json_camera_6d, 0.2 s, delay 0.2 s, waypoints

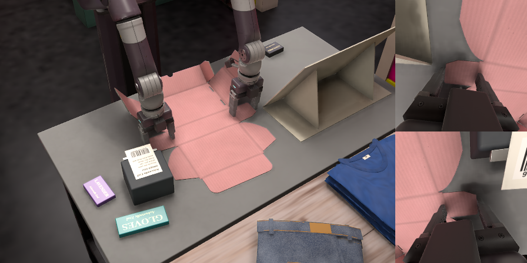R -120 24 1412, 7 69 72, -88 38 -27, 74. L 153 -78 1509, -4 72 69, -88 29 -36, 74. Base. Camera 1029, -1 -71 -71
{"right": {"position": [-0.120, 0.024, 1.412], "rotation": [0.461, 0.621, -0.634, -0.885, 0.376, -0.274], "gripper": 0.074}, "left": {"position": [0.153, -0.078, 1.509], "rotation": [0.466, 0.624, -0.627, -0.884, 0.294, -0.365], "gripper": 0.074}, "base": [0.000, 0.000, 0.000]}

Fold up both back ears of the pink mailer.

{"right": {"position": [-0.115, 0.013, 1.402], "rotation": [0.459, 0.631, -0.625, -0.886, 0.379, -0.269], "gripper": 0.072}, "left": {"position": [0.147, -0.085, 1.497], "rotation": [0.461, 0.629, -0.626, -0.885, 0.276, -0.375], "gripper": 0.072}, "base": [0.000, 0.000, 0.000]}
